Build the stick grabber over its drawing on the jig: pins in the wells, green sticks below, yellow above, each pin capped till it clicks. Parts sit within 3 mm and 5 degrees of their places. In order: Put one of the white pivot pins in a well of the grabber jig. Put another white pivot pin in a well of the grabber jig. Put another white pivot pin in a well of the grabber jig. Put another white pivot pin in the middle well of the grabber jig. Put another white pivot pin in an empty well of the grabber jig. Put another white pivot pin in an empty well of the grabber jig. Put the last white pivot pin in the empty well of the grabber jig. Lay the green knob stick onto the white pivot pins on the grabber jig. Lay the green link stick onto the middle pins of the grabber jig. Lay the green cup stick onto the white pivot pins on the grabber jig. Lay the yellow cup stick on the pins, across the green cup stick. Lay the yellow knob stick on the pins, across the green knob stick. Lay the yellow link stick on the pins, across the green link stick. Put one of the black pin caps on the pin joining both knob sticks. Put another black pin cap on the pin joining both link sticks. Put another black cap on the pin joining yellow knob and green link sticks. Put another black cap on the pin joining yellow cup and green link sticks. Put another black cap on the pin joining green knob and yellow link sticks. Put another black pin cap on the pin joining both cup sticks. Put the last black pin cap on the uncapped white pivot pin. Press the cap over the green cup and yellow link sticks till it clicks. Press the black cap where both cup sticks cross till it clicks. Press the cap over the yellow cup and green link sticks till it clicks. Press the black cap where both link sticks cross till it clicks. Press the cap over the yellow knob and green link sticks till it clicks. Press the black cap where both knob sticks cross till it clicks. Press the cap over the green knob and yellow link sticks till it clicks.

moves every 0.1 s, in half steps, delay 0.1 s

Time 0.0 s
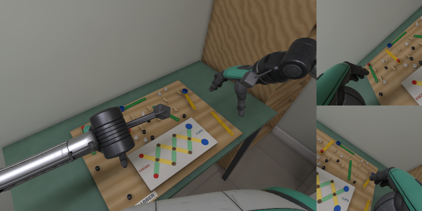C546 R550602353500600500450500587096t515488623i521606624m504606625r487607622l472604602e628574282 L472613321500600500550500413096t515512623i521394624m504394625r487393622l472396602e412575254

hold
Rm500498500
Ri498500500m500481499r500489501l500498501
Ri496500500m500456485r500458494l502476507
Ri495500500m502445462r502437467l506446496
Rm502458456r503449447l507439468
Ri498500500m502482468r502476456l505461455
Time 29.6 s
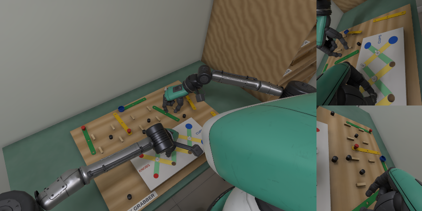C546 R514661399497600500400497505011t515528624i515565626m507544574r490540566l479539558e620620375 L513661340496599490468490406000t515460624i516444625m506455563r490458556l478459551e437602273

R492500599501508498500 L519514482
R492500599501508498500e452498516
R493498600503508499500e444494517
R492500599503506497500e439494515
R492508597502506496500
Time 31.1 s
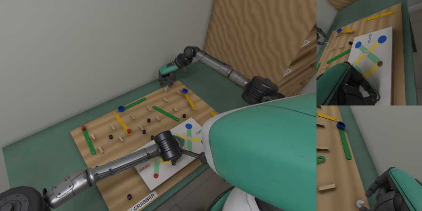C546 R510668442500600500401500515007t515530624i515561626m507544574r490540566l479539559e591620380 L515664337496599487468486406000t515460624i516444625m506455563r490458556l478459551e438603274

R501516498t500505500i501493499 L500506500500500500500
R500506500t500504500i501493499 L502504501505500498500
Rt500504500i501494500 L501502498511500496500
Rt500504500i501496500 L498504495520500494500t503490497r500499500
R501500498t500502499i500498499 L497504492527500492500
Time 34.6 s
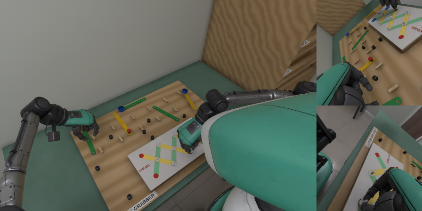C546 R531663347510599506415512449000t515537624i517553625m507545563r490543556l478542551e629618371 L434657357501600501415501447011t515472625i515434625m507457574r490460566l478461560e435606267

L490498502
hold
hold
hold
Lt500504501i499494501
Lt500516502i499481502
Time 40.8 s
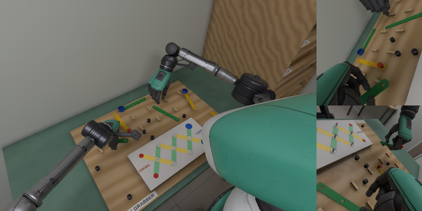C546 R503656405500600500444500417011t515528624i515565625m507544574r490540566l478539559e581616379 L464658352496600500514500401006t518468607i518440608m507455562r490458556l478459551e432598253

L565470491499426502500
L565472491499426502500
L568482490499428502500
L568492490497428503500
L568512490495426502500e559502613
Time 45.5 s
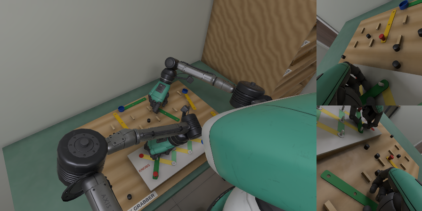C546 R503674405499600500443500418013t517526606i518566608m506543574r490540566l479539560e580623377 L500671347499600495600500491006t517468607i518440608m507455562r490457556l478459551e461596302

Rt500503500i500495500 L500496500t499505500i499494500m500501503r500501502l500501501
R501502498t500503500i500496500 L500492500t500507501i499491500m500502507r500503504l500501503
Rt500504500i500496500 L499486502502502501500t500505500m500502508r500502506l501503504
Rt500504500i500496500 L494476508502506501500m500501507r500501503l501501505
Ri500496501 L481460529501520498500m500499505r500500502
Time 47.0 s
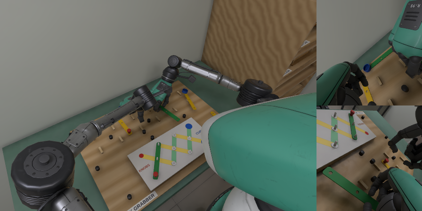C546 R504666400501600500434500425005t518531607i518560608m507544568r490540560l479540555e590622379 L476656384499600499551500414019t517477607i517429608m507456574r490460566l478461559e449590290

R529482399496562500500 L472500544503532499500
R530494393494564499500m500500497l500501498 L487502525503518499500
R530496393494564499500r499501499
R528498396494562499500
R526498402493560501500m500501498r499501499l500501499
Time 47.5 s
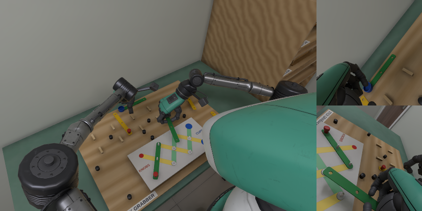C546 R513662372501600496403500477005t518531607i518560608m507544564r490541557l478541552e621620374 L469656395499600501527501404019t517477607i517429608m507456574r490460566l478461559e450593291

R520504426493546501500 L500500500
R512512453496528500500
R505518478498512499500
R501520492498504499500
R500512500
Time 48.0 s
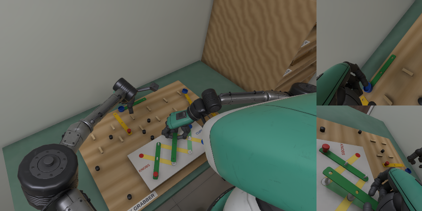C546 R517665358499600493400499506006t518531607i518560608m507545562r490542556l478542551e626620372 L469656395500600501527501404019t517477607i517429608m507456574r490460566l478461559e450593291

R500504500
hold
hold
R498502499503494497500
R497506501507488494500
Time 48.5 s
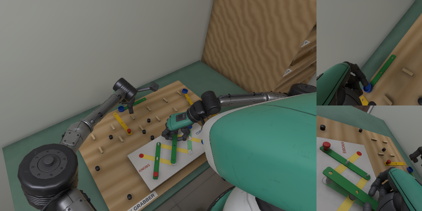C546 R517666358500600494400500505006t518531607i518560608m507545562r490542556l478542551e626620372 L470656395499600501527501404019t517477607i517429608m507456574r490460566l478461559e450593291

R498512499506490496500e490498507
R500518500
R500518500t499506496r500501499
R500514500
R500510500
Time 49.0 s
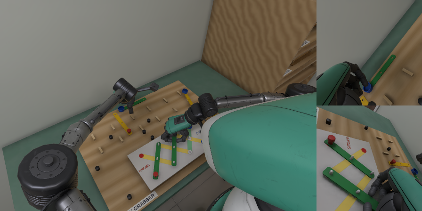C546 R517670359502600496400502500006t518532607i518560608m507545562r490542556l478542551e625621373 L469656395499600501527501404019t517477607i517429608m507456574r490460566l478461559e449594291

hold
hold
hold
hold
Rt500503498i501496498 L498502510500496500500
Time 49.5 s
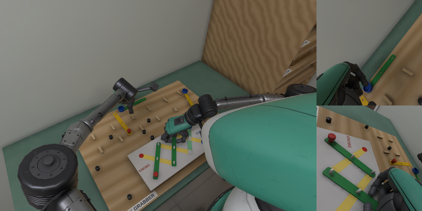C546 R517671359502600496400502501006t518532607i518560608m507545562r490543556l478542551e625621373 L469656395500600501527501404019t517477607i517429608m507456574r490460566l478461559e449594291

R501500498t501500500i500499500 L497508523500488500500
Rt500499500i500501500 L495524541500478500500
Rt500498500i500502500 L491542555500470500500
Rt500497500i500503500 L490554563498466499500
R499494502t499493500i499508500m500499505r500499502l500499501 L490556563500466500500
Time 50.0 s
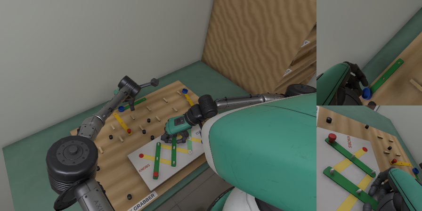C546 R517671358502600496400502501008t518530607i518562608m507545562r490543556l478542551e625621372 L467664406500600500546500411019t517477607i517429608m507456574r490460566l478461559e460600302

R501484503t499493500i499509500m500498507r500498506l501498505 L494546550502474501500
R505476509m500499509r500499504l500498504 L496532533502482501500
R512468532499496502500m500500506r500499507l501498506 L497514516
R520466559498492504500m500501505
R528476585498490505500r500499505l501500504
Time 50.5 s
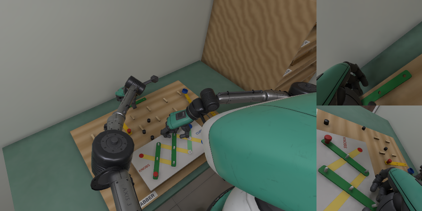C546 R519664365501600496400500498019t517523607i517571608m507543572r490540564l479539558e628618372 L466671414500600500558500419019t517477607i517429608m507456574r490460566l478461559e473607310

R533490600497490507500r500500502l500500502 L500500500
R535498605497488507500
R536500607499488508500
R537500606499488508500
R537500606497488507500
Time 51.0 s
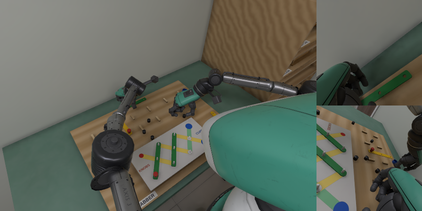C546 R528663392494600493401493487020t517523607i517571608m507544574r490540566l478539559e632616370 L466671414500600501558500419019t517477607i517429608m507456574r490460566l478461559e473607309

R535500605498486505500
R535502605498486505500
R535514605498488505500e454512519
R533528600498490505500e445514522
R525532577498492504500
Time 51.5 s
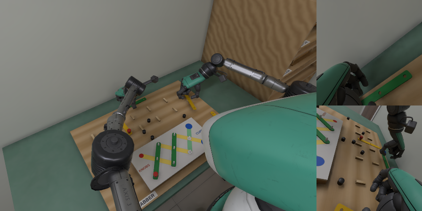C546 R535665417490599488403487477020t517523607i517571608m507544574r490540566l478539559e625619373 L466671414500600501558500419019t517477607i517429608m507456574r490460566l478461559e473607309

R518528549499494502500
R508514526
hold
R502498501
hold
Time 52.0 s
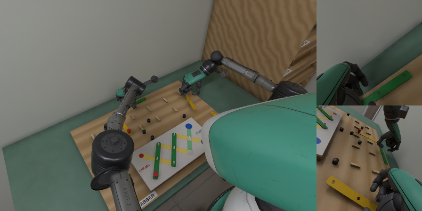C546 R538670427488598487405485474020t517523607i517571608m507544574r490540566l478539559e616621376 L466671414500600501558500419019t517477607i517429608m507456574r490460566l478461559e473607309

hold
hold
R497514497499500502500t500505500i500495500 L500514500499498502500t500495500i500505500e506520501
R496528494 L500528500e512532503
R496528494i500495500 L500532500i500505500e510530502
R497518497500498500500i501495500 L499520502i500505500e506518501
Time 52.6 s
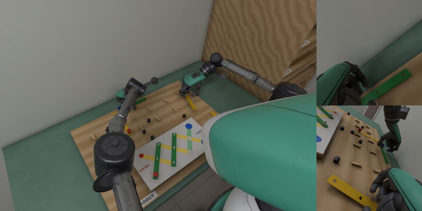C546 R538673426488598487405485474014t517526607i517567608m507544574r490540566l478539559e615623376 L466674414499600500559500419014t517473607i517433608m507456574r490460566l478461559e474611310

R498510499t500502500i501495500 Lt500499500i500505500e504510500
R500502500i500495500 L501504498t500498499i500505500
Rt500503500i500495500 Lt501497500i501505501
Rt500504500i500495500 Lt500496500i500505501
Ri501494499 Lt500496500
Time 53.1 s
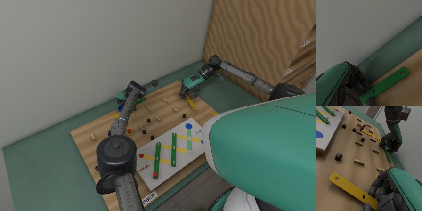C546 R537675426488598486405485473008t517529607i518560608m507544574r490540566l478539559e615623376 L466676414499600500559501419007t517470606i518440607m507456574r490460566l478461559e475613310

Rt500500498i500498498 Lt500500499i500501499
Rt501503497i501496497m500500498r500500498l501500498 Lt501497498i501503498m500500498r500500499l501500499
Rt501506497i501495497m500500497r500500497 L503504497t501495497i501506497m500500497r500500497l501500497
Ri501496498m500500497l501501497 L512494492500510500500t501494497m500500497
Rm500500497r500500497 L525480483500524500500t500494497i501507497m500500497r500500497
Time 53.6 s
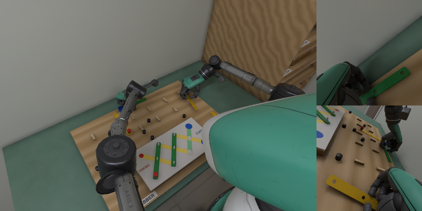C546 R537675426488598487405485473004t517531607i519558607m507544572r490540563l479539558e615623376 L467676414499600500558501419006t518469607i518440608m507456572r490460564l479461558e474613309

Rm500500497r500500497l501500498 L540460469500542500500m500500497r500500497l501499497
Rm500500497l500500498 L556444457500556500500m500500497
Rt500504496m500500497r500500497l500500498 L567440453500566500500m500500497r500500497
L570448450498568499500m500500497r500500497l500500498
Rm500500497r500501497l500501498 L569464452498570499500
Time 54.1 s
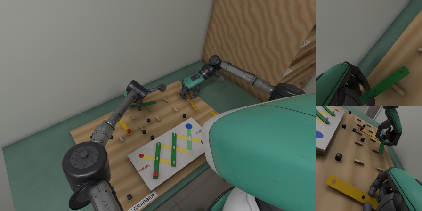C546 R537675426488598487405485473004t518532607i519558607m507544568r490540560l479540555e615623376 L478667406498600501523501403006t518468607i518440608m507456568r490460560l480460554e459608301

L569482452498570499500m500500497r500499497l500500498
Rm500500497r500501498l500501498 L570494450498570499500
L570498450498568499500
L572500451498568499500i502508496m500499498r499499499l500499499e496512494
Ri500496499m500501499r500501499l500501499 L570500450498570499500e501514498
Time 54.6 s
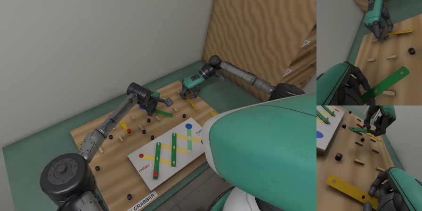C546 R537675426488598486405485473004t518532607i519558607m507544564r490541557l478541552e615623376 L498662392498600501457500410006t518468607i518440608m507456564r491459557l479460552e452610294

L569498452499570497500e507518503
L569500452499568497500r500498499l500499500e513520510
Rr499501499 L569500452500568500500
L572500451500570500500
L571500453498568499500
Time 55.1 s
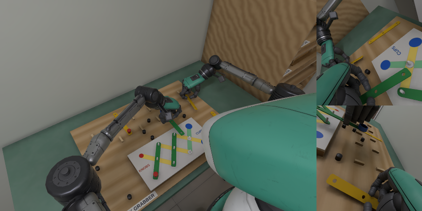C546 R537675426488598486405485473004t518532607i518559607m507545563r490542556l478542551e615623376 L515662381498600502415499447006t518468607i519440608m507455563r490457556l478458551e455613296

L568502454498566499500
L561508457498560499500
L548514464500550500500e532508521
L529518478500530500500e520504513
L513516490500512500500
